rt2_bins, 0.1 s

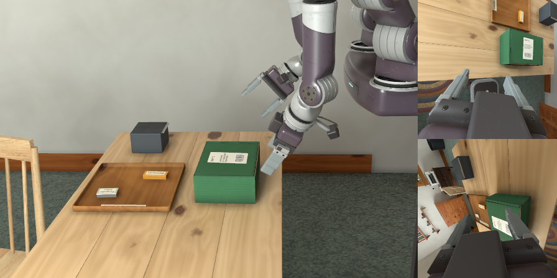R 406 -159 992, 74 -3 -67, -67 3 -74, 80. L 360 288 1003, 43 -36 -83, -20 -93 30, 80. Base. Camera 373 1487 1520, 10 -93 -36, -99 -9 -5

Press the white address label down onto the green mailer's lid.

0 127 123 130 128 128 128 39 128 128 128 128 128 128 37 128 128 128
